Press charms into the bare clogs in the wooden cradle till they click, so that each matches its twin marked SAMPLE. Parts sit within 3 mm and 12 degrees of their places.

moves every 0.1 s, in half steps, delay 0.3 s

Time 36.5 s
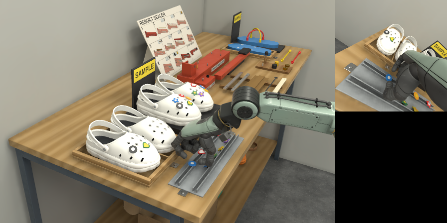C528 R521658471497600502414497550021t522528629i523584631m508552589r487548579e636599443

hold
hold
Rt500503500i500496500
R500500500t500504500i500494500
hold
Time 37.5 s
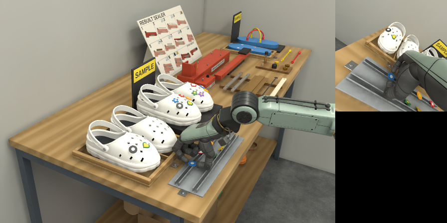C528 R521661471497600502414496550014t522532629i523578631m508552589r487548579e636599443

Rt500504499i500500499
Rt500501498i500498498m500500499
Rt500502498i500496497m500500496r500500497
Rt500501499r500500496
Rt500502499m500500496
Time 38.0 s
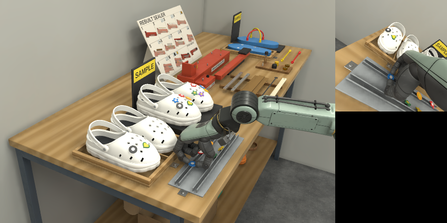C528 R521661471497600502414496550008t522535630i524572632m508552589r487548579e636599443

R500500500i501496499m500500496r500500497
Rm500500496r500500497
Rm500500497r500501497
Rt500500499i500497499
R500498500
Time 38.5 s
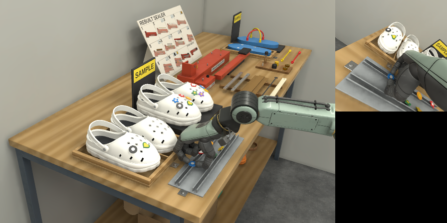C528 R521661471497600502414496550007t522536628i524572631m508553584r487549575e636599443

R500490500
R499478504499498502500t500501500m500500501
R497464510501496504500
R494452519500494508500
R491442531496492513500
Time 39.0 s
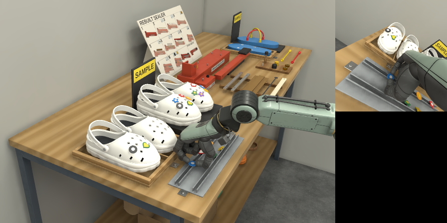C528 R521660471497600502414496550007t522536628i524571631m508553581r487550572e636599443

R485438544494488519500
R481440557495484524500
R477450564495482526500
R476464568495482526500
R473476569497484526500
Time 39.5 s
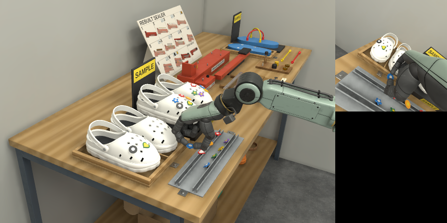C528 R518646478486599499411488544007t522536629i524571631m508552582r487550572e637599443

R472490569497484526500t500501499i501496498
R470502566495484524500t500502499m500500499
R472510561496486522500r500501499
R473516550496488520500
R479518536498492514500m500500499
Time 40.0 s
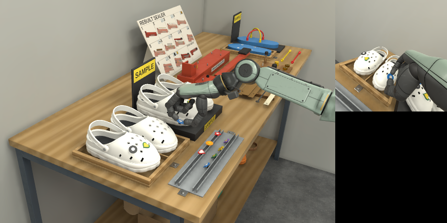C528 R510637496463593490410467529007t522536629i524571631m508553582r487550572e631599449

R485516523500496508500
R491510510499498504500
Rt499501499
Ri500497499
Rm500500501r500499501
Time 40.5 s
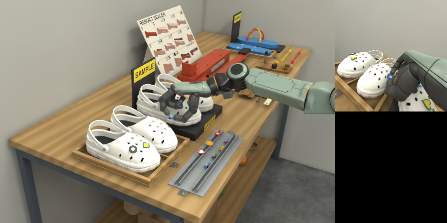C528 R503641508451586483414455522006t523536629i524571631m508553581r487550571e622596460

hold
hold
hold
R491502489497498497500
R482506482495496496500
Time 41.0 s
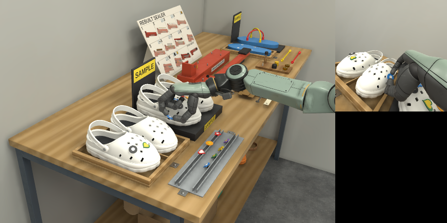C528 R503641509451585483414454522007t522536629i524571631m508552581r487550572e622596460

R485508487497496497500
R493508496
R496504499
R498504499
R498504499
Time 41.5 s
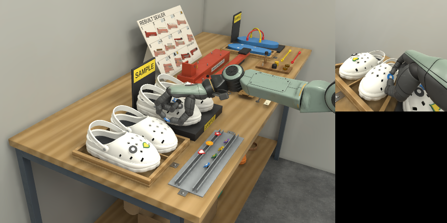C528 R500642506453586480412457521007t522536629i524571631m508552581r487550572e620595461

R498504499
R498504499
R498504499
hold
hold
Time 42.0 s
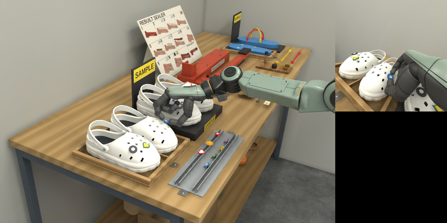C528 R500644506453586480412457521007t522536629i524571631m508552581r487550572e619595462

Rt500500499i500498499
Rt501500500i500499500
Rt500499500i500501500
hold
Rt500498500i500502500
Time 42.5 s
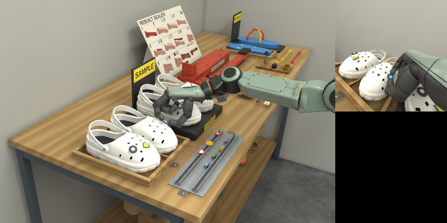C528 R499644506453586480412457521007t522536629i524571631m508552581r487550572e619594462

Rt500498500
Rt500495500i499506500
Rt500492501i499510499m500500504r500499504
Ri499510499m500500506r500499505
Rt500497500m500500506r500499505
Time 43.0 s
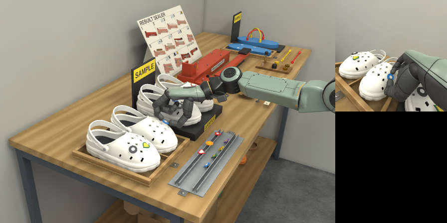C528 R499644506453586480412457521010t522534629i524573631m508553581r487550572e619594462

Rt500501499m500500504r500500503
Rr500500502
hold
Rm500500501r500500501
hold
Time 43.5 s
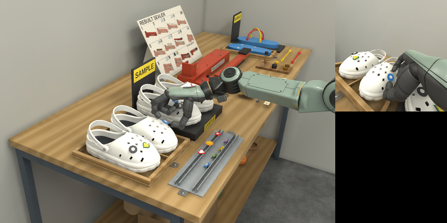C528 R499644505453586480412457521022t522527629i523584630m508552588r487548578e619594462

hold
R504492501
R508488500501502498500
R520492495508504488500
R529500492517504476500
R530504490521506471500
R526510489521508471500
